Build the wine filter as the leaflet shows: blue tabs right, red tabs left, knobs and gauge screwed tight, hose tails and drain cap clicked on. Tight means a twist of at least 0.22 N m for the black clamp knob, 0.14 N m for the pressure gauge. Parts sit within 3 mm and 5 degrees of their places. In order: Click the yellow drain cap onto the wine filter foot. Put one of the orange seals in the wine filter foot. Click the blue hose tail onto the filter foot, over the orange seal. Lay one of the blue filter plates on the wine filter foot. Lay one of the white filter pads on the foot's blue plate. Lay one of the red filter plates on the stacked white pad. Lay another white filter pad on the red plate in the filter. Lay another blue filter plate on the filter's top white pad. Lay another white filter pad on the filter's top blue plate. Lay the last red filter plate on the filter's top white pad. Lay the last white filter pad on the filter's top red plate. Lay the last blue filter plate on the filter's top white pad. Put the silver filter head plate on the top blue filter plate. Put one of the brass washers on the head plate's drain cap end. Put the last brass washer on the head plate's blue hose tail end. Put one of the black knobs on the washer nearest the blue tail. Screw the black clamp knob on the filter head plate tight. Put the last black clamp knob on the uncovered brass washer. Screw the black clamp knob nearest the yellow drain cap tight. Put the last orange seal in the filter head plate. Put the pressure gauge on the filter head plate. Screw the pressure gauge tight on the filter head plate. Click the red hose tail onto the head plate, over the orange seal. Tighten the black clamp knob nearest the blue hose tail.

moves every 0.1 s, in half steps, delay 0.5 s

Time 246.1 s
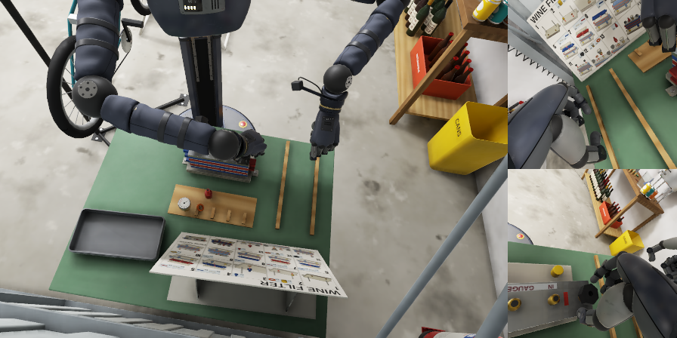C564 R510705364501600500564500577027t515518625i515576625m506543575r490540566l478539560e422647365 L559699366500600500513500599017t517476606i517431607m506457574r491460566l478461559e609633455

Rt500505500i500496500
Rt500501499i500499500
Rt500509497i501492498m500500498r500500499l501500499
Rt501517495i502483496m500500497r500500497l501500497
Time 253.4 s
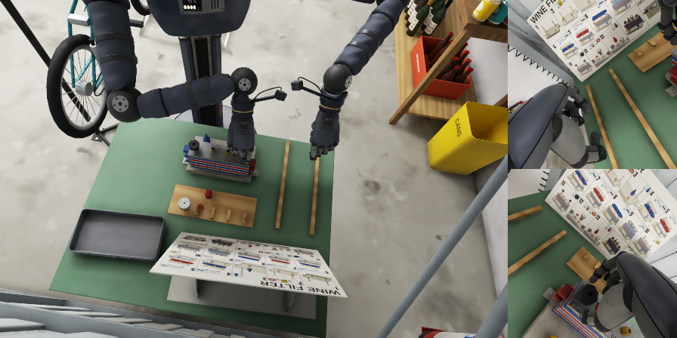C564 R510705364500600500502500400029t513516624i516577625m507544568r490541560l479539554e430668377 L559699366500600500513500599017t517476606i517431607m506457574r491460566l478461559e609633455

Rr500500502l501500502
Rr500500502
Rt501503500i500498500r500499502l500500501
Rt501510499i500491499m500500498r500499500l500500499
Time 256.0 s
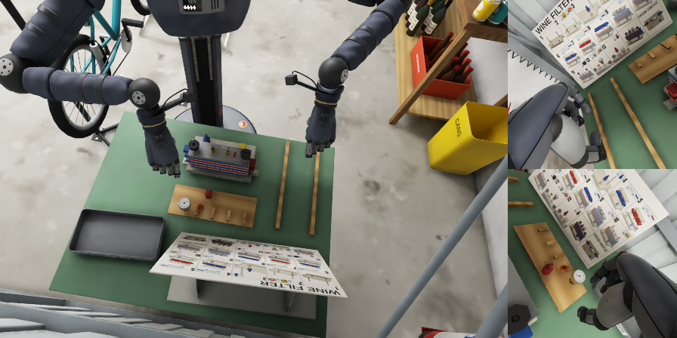C564 R456698347499600500536500407026t515519625i515575625m506544574r490540566l479539560e367652386 L552691364500600500511500599017t517476606i517431607m506457574r491460566l478461559e608633449

R469500490500494500500 L415510461500492500500
R488500495 L415512461500492500500
L416512463500494500500
R500500500 L416512463500494500500e425516434
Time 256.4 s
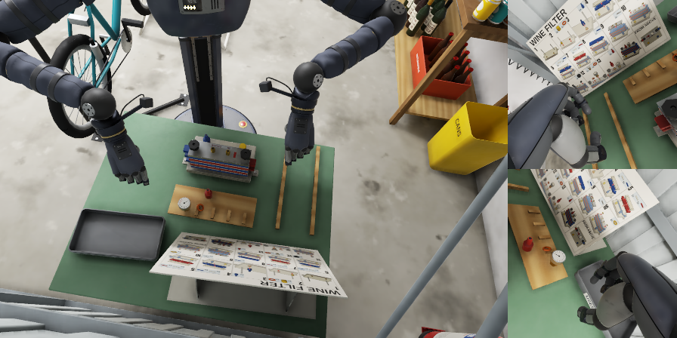C564 R433699340500600500550500413026t515519625i515575625m506544574r490540566l479539560e350638400 L534691355499600500505500600017t517476606i517431607m506457574r491460566l478461559e598638427

L416516463500492500500e426510439
L418520464498492499500
L422524465498492499500
L429532469499494502500
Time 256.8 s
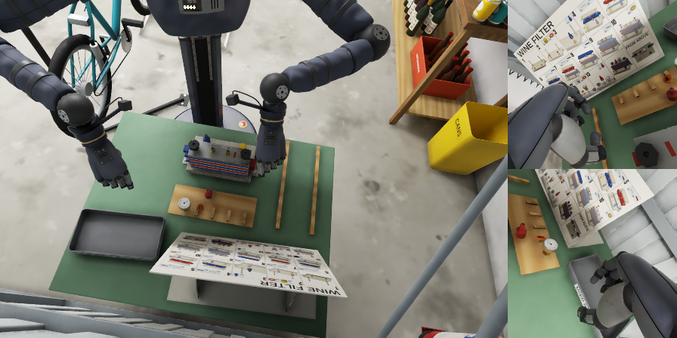C564 R427699338500600500553500415026t515519625i515575625m506544574r490540566l479539560e348636403 L515693347500600500499500600017t517476606i517431607m506457574r491460566l478461559e584644411

L437542472499494502500
L443550475
L450556478498496499500e441522486
L460560482498496499500e448522493
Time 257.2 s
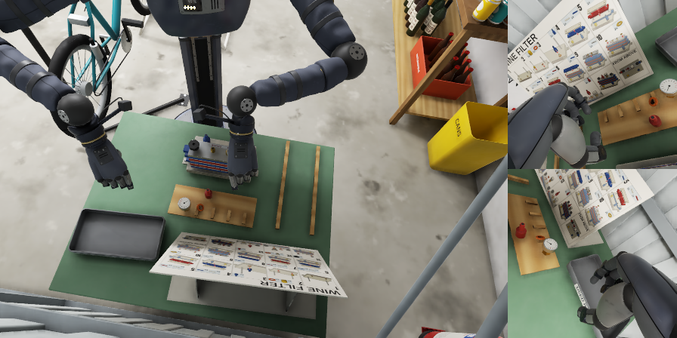C564 R427699338500600500553500415026t515519625i515575625m506544574r490540566l479539560e348637403 L497697339500600500494500600017t517476606i517431607m506457574r491460566l478461559e567647399

L470564485e456528499
L478568489499498502500e464532506
L484566494e469530508
L490562497e474526509
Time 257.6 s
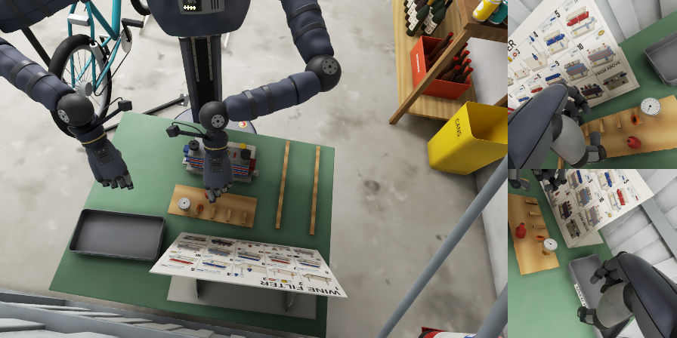C564 R427699338500600500553500415026t515519625i515575625m506544574r490540566l479539560e348637403 L484706333500600501490499599017t517476606i517431607m506457574r491460566l478461559e552653395

L494550498
L498536499
L499522502
hold
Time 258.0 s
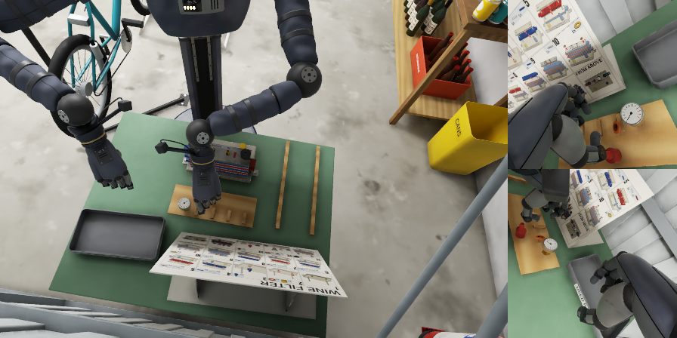C564 R427699338500600500553500415026t515519625i515575625m506544574r490540566l479539560e348637403 L478720330500600500488500599017t517476606i517431607m506457574r491460566l478461559e543659395

hold
hold
hold
hold
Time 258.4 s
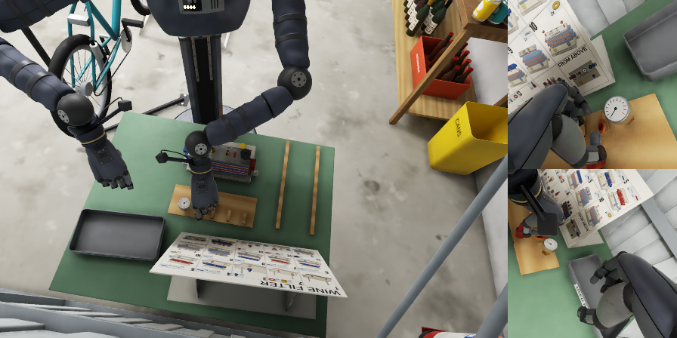C564 R427699338500600500553500415026t515519625i515575625m506544574r490540566l479539560e348636403 L476730329500600500488500599017t517476606i517431607m506457574r491460566l478461559e540662397

R502500501
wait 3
L500504500
L500510500
L500516500
L500518500
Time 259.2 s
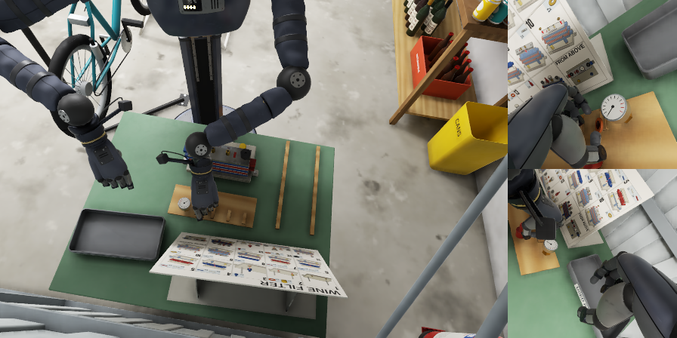C564 R427699338500600500553500415026t515519625i515575625m506544574r490540566l479539560e348636403 L476731330500600500488500599017t517476606i517431607m506457574r491460566l478461559e540662397

L500516500
R500500500 L500512500
L500506500500498500500
hold
hold
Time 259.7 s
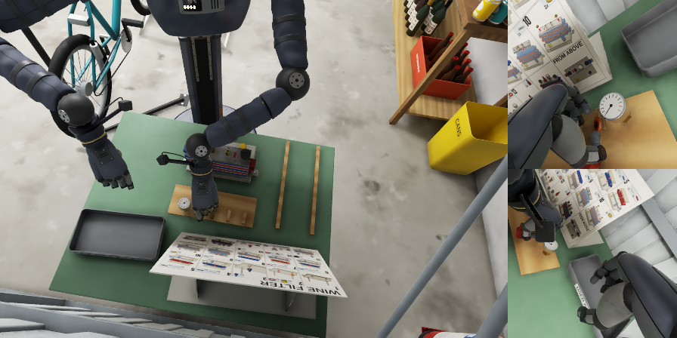C564 R427699338500600500553500415026t515519625i515575625m506544574r490540566l479539560e348636403 L476733329500600500488500599017t517476606i517431607m506457574r491460566l478461559e539664397

Lt500496500i500504500
Lt500495500i500505500
hold
Li500505500
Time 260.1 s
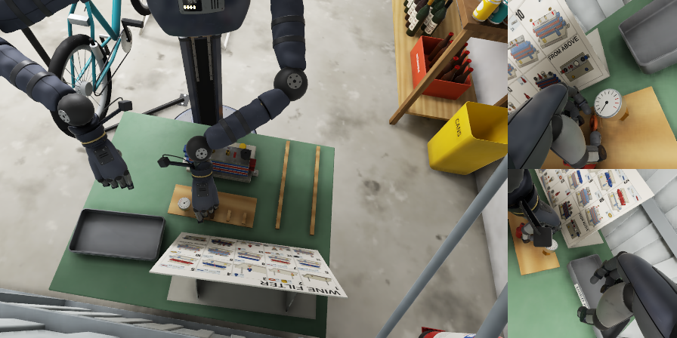C564 R427699338500600500553500415026t515519625i515575625m506544574r490540566l479539560e348636403 L476735329500600500487500599017t517476606i517431607m506457574r491460566l478461559e538665398

Lt500499500i500505500
Lt500498500i500505500
Lt500501499i500501499
Lt500499498i500503498m500500498r499499499l501500499
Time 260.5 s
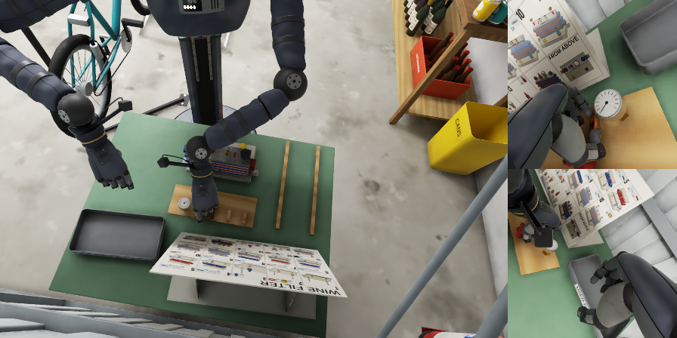C564 R427699338500600500553500415026t515519625i515575625m506544574r490540566l479539560e348636403 L476735329500600500487500599011t517471607i517435608m506457574r491460566l478461559e538665398

L502498501t501498499i501503498m500500497r500500497l501500497
L502486501t501496499i501504499m500500497r500500497
L502468504498502499500m500500497r500500497l501500497
L503444508498502496500m500500497r500500497l500500498e523474488
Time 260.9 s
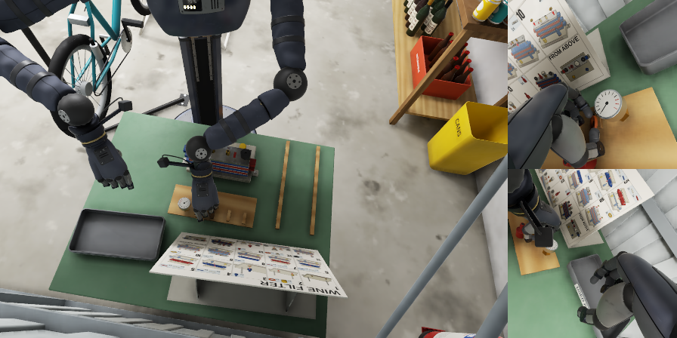C564 R427699338500600500553500415026t515519625i515575625m506544574r490540566l479539560e348636403 L476735329500600500487500599009t517471607i518437608m506457574r491460566l478461559e538664398

L508424515498504493500m500500497r500500497l500500498e531462485
L514416527495506488500m500500497l500499498e536460486
L520420538494508482500
L524434546494508479500i500505497m500500497r500499498l500499499
